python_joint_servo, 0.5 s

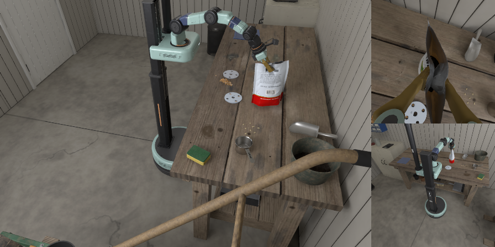R joints 16 60 52 19 36 148, 575 -105 1022, 57 4 -82, 6 -100 0, 1. Torso joints 811. Camera 500 -1384 1771, -22 70 -68, 96 27 -3
arm.servo_j([0.284, 1.047, 0.910, 0.337, 0.632, 2.583])
arm.gripper.move(0.001)
torso.move(0.811)

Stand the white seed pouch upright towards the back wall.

arm.servo_j([0.288, 1.037, 0.977, 0.369, 0.577, 2.541])
arm.gripper.move(0.000)
